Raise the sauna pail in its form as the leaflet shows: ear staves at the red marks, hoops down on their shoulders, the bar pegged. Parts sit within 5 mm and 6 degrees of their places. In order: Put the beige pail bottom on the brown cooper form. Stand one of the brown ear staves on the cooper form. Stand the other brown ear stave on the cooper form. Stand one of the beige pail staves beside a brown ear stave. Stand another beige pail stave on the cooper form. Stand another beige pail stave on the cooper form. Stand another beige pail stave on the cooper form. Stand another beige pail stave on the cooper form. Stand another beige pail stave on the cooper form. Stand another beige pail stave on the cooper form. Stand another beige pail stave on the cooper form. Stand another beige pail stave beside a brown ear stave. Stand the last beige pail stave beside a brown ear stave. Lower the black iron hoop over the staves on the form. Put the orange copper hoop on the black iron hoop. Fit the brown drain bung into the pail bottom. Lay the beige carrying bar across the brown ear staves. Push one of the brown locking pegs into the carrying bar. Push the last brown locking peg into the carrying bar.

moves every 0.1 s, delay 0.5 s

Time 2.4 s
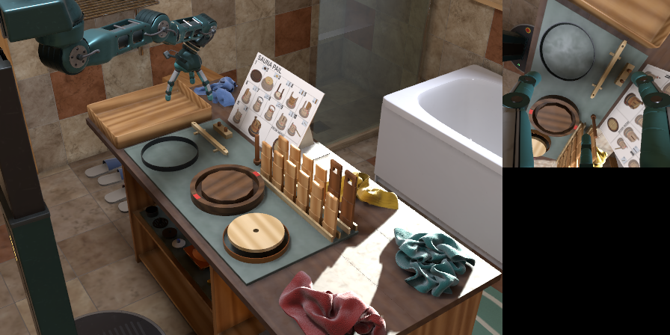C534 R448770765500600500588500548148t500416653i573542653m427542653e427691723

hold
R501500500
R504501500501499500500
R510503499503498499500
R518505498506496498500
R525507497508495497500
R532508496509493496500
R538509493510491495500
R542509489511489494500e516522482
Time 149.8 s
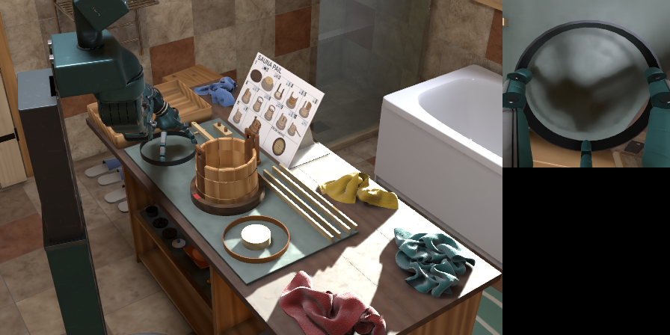C534 R426822758500600500407500462148t500406648i585549646m418547647e414757685

B450500500
B443500501
B441500501
B446500501
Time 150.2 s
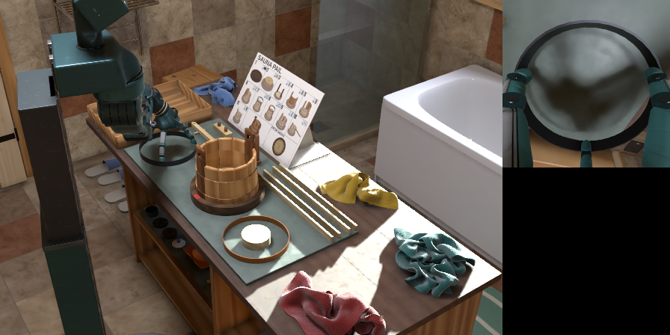C534 R423823757500600500407500462148t500406648i585549646m418547647e410757684

B456500500
B469500500
B485500500
R503500500500499501500
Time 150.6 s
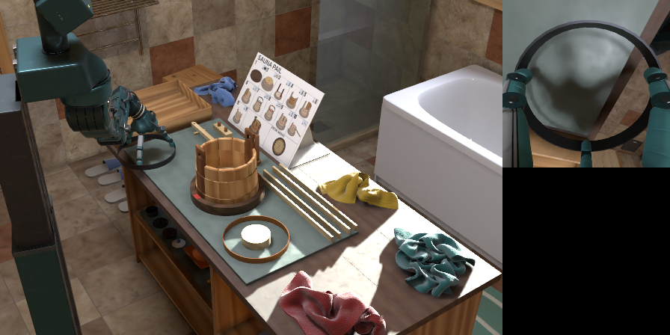C534 R399822750500600500408500462148t500406648i585549646m418547647e388757678

hold
R503500501500500501500
R500499500
hold
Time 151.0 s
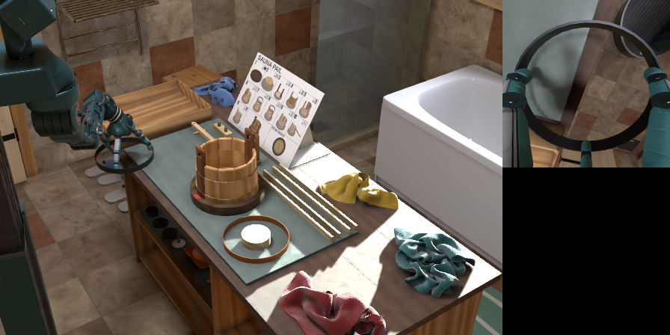C534 R386822746501600500408501462148t500406648i585549646m418547647e374757674

hold
hold
hold
R509493497499501500500
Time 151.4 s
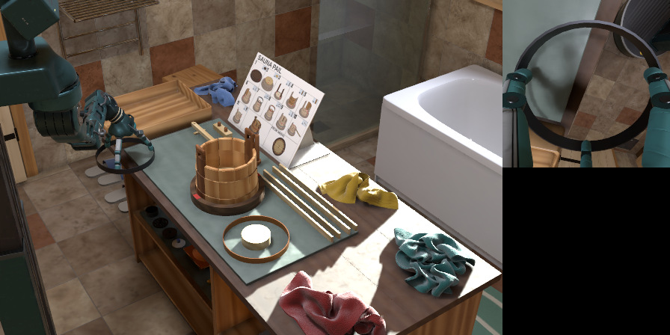C534 R387822747499600500408500461148t500406648i585549646m418547647e375758674

R518484493498502499500
R530474489497504498500
R539468485496506498500
R546463482495506499500
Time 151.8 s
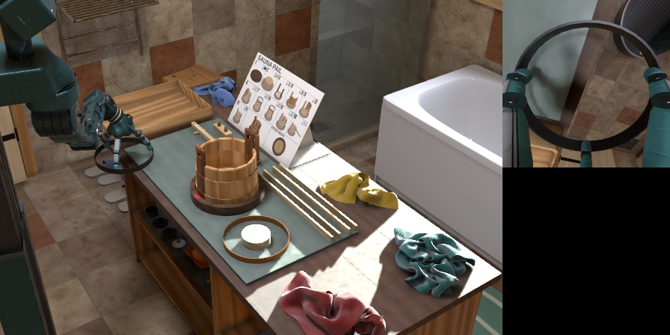C534 R387822746500600500408500461148t500406648i585549646m418547647e375758674

R549460481495506499500
R549459480496506498500
R548460479497506498500
R548460477497505498500
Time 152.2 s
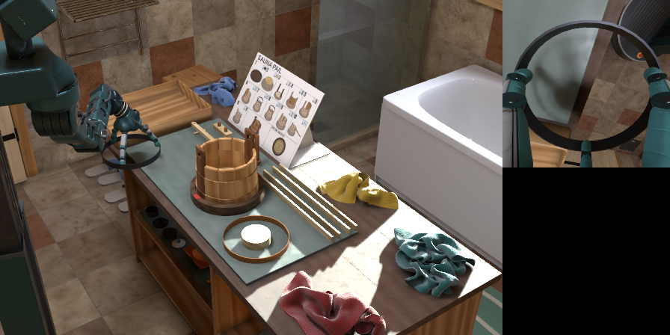C534 R398813742502600496406500466148t500406648i585549646m418547647e380759673

R548460476498505498500
R548462475498505498500
R549464474499505498500
R551467473500505499500
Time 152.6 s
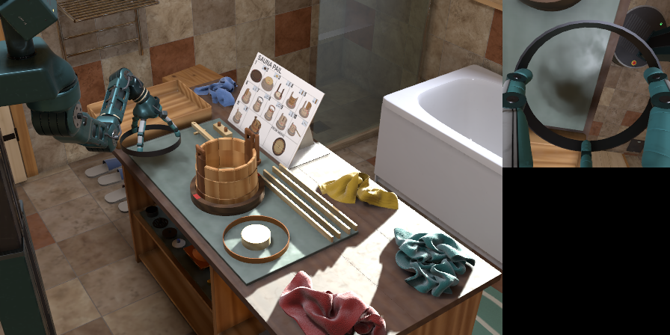C534 R419796734503600491403500475148t500406648i585549646m418547647e390758673

R552471471501506499500
R553478467503506500500
R553484465505505500500
R552491465505505501500
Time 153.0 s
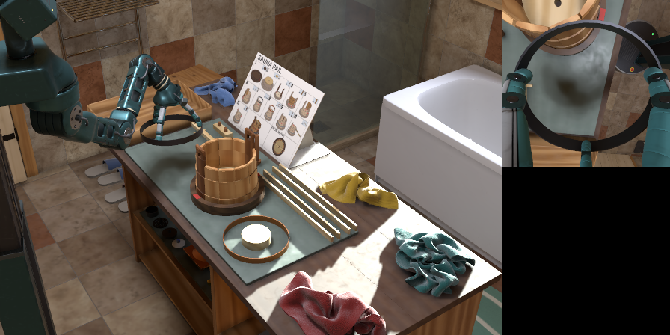C534 R439780724505599488402502482148t500406648i585549646m418547647e401755672

R549497467505504502500
R539501473505504502500
R527504480504503501500
R514504489
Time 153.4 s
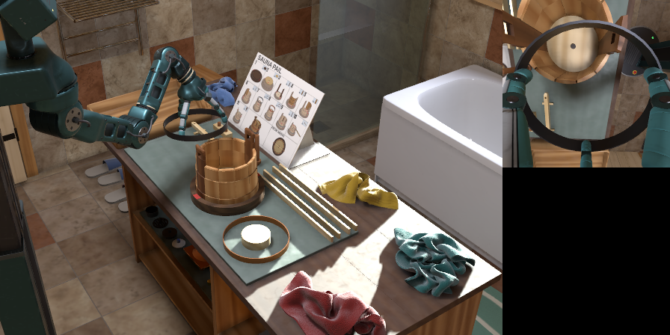C534 R462771711504600492401503490148t500406648i585549646m418547647e415753668

R506502495501500500500
R502500498
hold
hold
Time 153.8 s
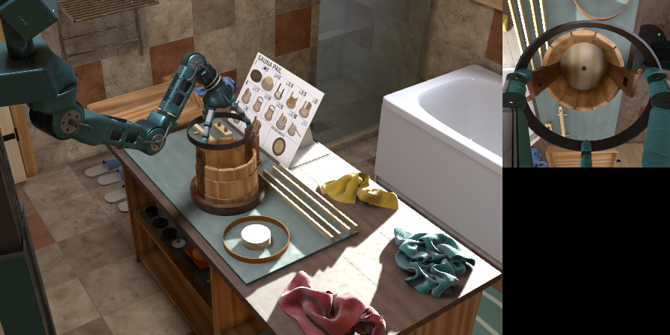C534 R479771700500600499400500495148t500406648i585549646m418547647e426753660

R500503501
R500507502
R500509501
R500509500
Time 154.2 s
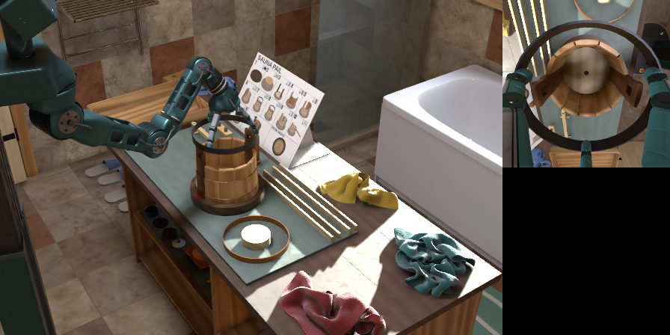C534 R481772699500600500400500495148t500406648i585549646m418547647e427753659

R500512500
R500516500
R499520500
R499521500
R499519500
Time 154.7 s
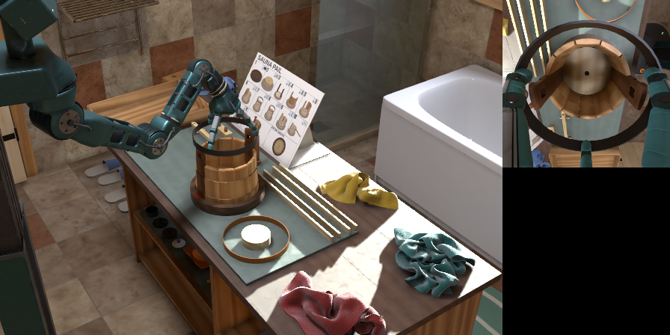C534 R481775699500600500400500495148t500406648i585549646m418547647e426755658

R499513500
R499509500
R499505500
R500502500
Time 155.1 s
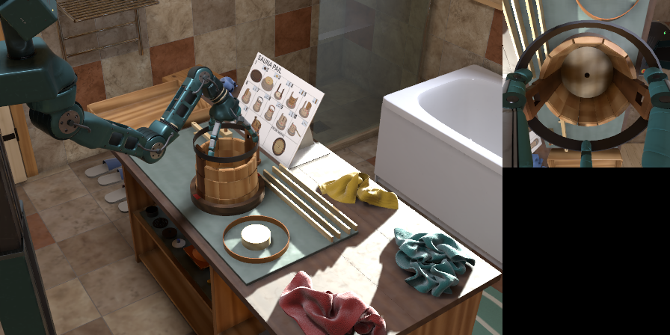C534 R481783699500600500400500495148t500406648i585549646m418547647e424758656

hold
hold
hold
Rt500507503i490494505m505497503
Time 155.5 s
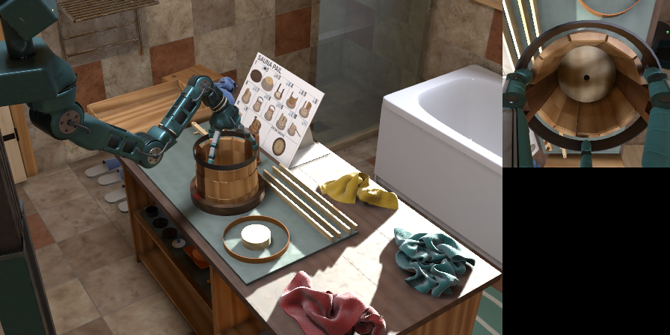C534 R481788699500600500400500495148t500406648i585549646m418547647e423760655

hold
R499498499t500506503
R499497499m504498503
R500490500t500501501
R500480500t500500499i497498501m503498501
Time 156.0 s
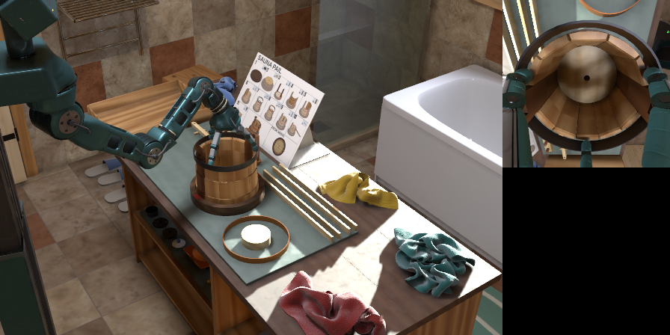C534 R481789699500600500400500495148t500406648i585549646m418547647e423760655

R500472500t500506502i489494505m510494504
R500469499t500501500i500500501m502499501
R503472495500501501500t500499500i503502499m498501499
R506480489500502501500m495503498
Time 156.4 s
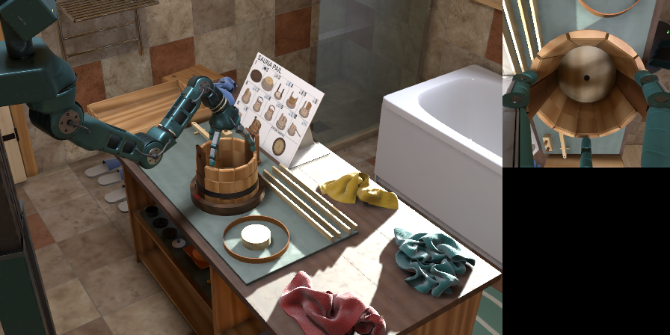C534 R481788699500600500400500495148t500412651i575544651m423544650e423760655

R511490479501504501500
R516497468502506501500
R520504456503507502500
R523510448504508502500
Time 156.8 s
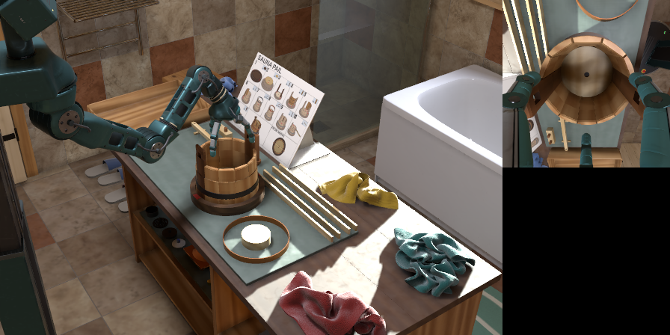C534 R481776699500600500400500495148t500415652i571541653m429541653e426755658

R524514445504509502500
R524517445503509502500
R522520446502509501500
R520525448501509501500
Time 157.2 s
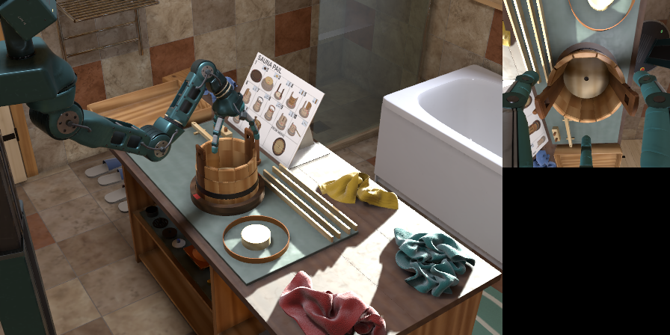C534 R486772689499600502400499502148t500413651i575543651m425543651e431756652

R516530454500508500500
R513536460499506499500
R508544465497505499500
R505550469495505498500
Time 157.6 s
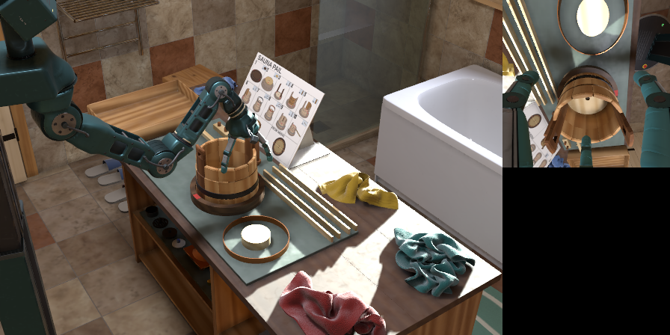C534 R496779666496600508401495515148t500413651i575543651m425543651e435761637

R502551476495504498500
R500548481495502498500
R499538487496501499500
R499527492498501499500
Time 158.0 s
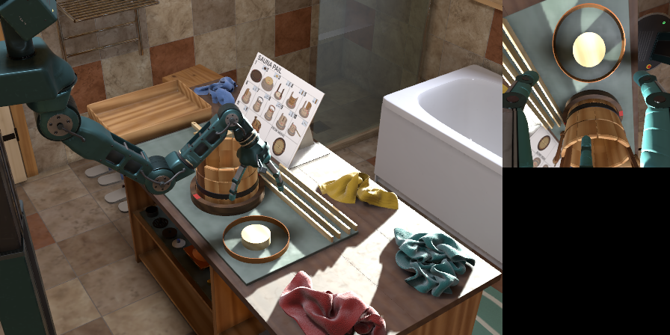C534 R503792647497600508403495525148t500413651i575543651m425543651e433767627

R500515496
R499508498
R500503500
hold
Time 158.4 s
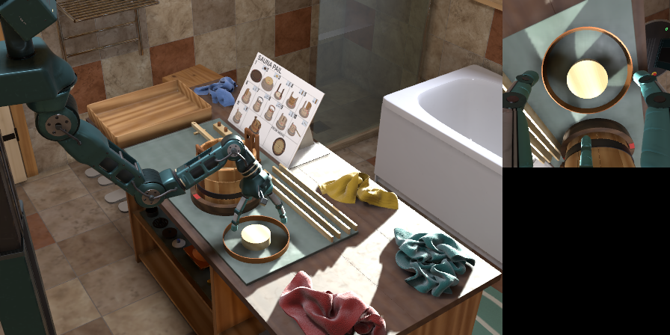C534 R504813637499600501404499530148t500413651i575543651m425543651e426773623

hold
R500499500
R500501500
R500509500
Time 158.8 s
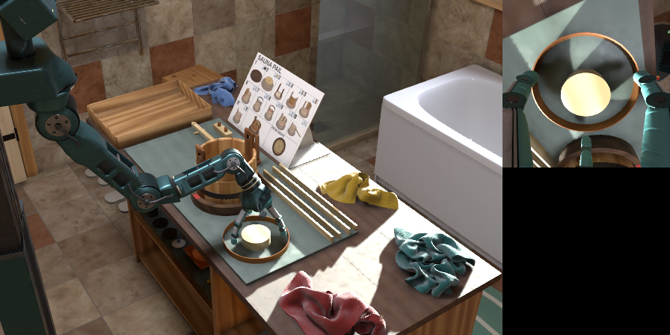C534 R504819636500600500405500530148t500413651i575543651m425543651e425774622

R500518500499500500500
R500521500
R500519500
R500511500
hold
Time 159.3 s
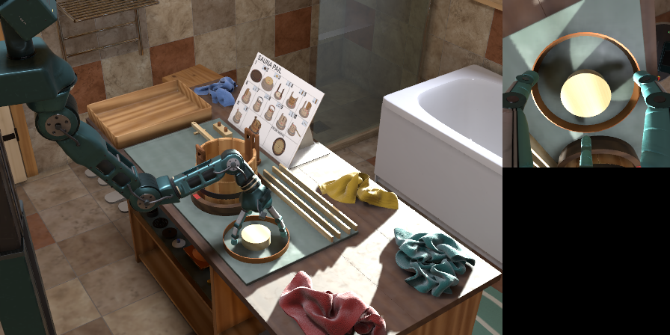C534 R504820636500600501405500530148t500413651i575543651m425543651e425774622

hold
Rt500496498i506503497m494503497
Rt500493496i507504496m493504496
Ri507504496m493504496
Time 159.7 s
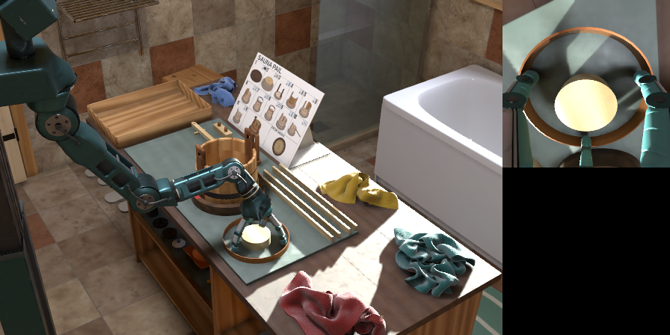C534 R504828636500600500405500530148t500413651i575543651m425543651e424775622

Rt500495498i507504496m493504496
Rt500497499i507504496m493504496
Rt500496499
Rt500491496
Rt500491495
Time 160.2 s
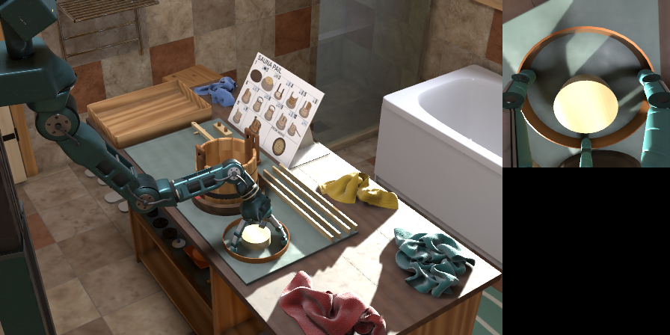C534 R504828636500600500405500530148t500407648i580546648m419547648e424775622

Rt500494496
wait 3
R500490500
R500478500
R501466503501499500500
R501457508503498502500
R502446513505497503500
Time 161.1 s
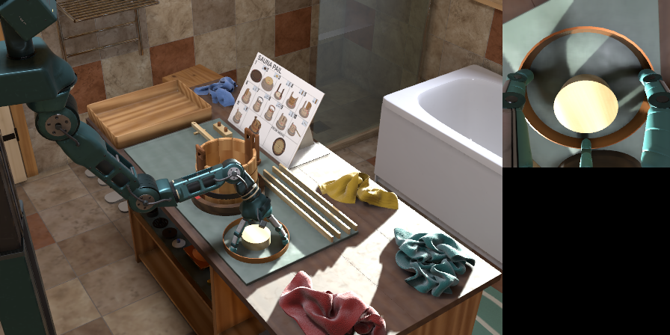C534 R504828636500600500405500530148t500407648i580546649m419547648e424775622

R502440517505496503500
R499439522505495503500
R495443527504494503500
R490450535503493502500
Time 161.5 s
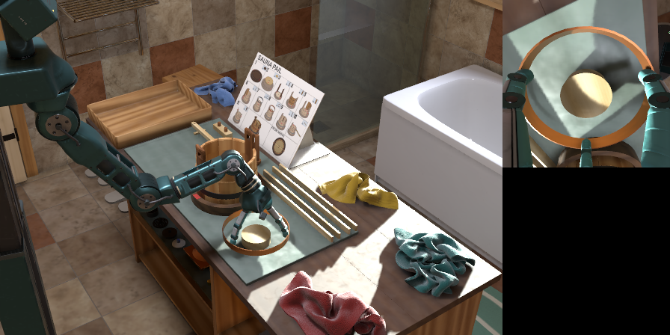C534 R504815637499600502404499529148t500407648i580546649m419547648e426773623

R485457543501493501500
R481464550500493500500
R479468555499492499500
R476474557498492499500
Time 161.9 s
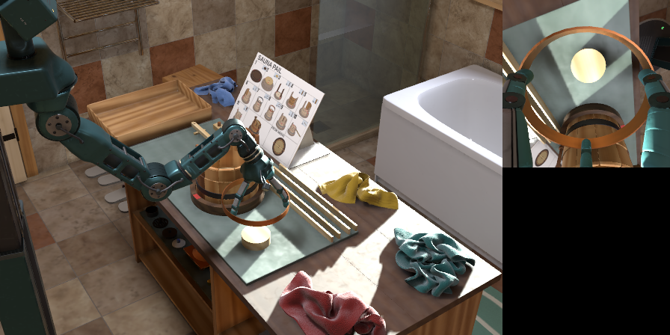C534 R503791646495600508403493522148t500407648i580546649m419547648e435765627

R475480558497492498500
R474487557497492497500
R474493553497493496500
R479500542497494497500
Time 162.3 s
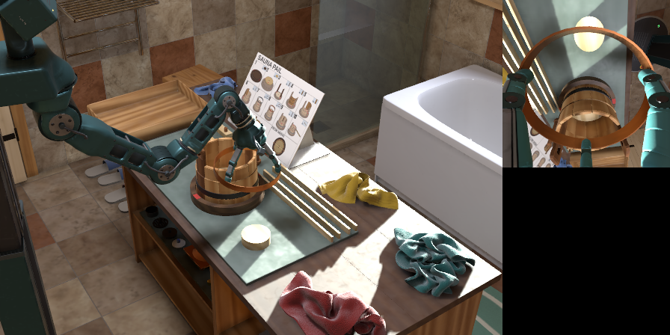C534 R496775666494600508401493511148t500407648i580546649m419547648e437758639

R485503530498495497500
R492504517
R496503508500499499500
hold
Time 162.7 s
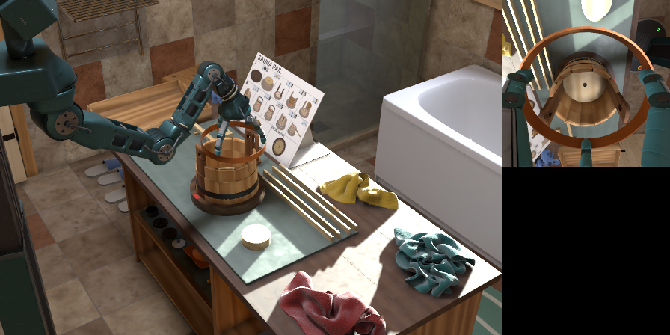C534 R485769690497600502400497500148t500407648i580546649m419547648e431754654

hold
hold
hold
R500503499
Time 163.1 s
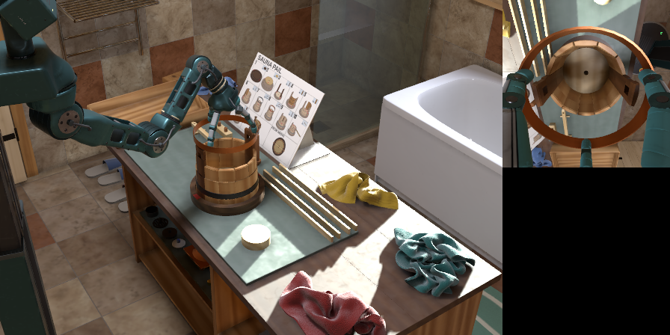C534 R480771699500600500400500496148t500407648i580546649m419547648e427753659

R500507499499500501500
R500509499
R500509500
R500513500
R500517500
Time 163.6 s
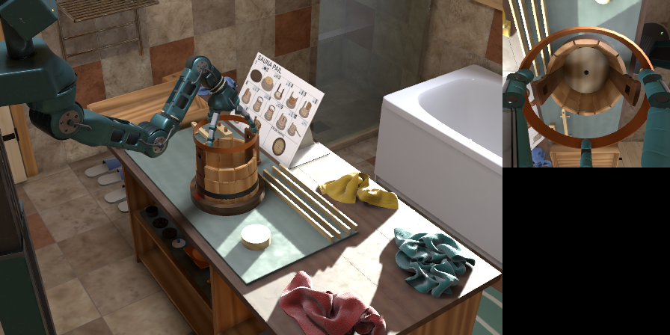C534 R480772699501600500400501496148t500407648i580546649m419547648e427753659

R500521499
R500522500
R500519500
R499513500
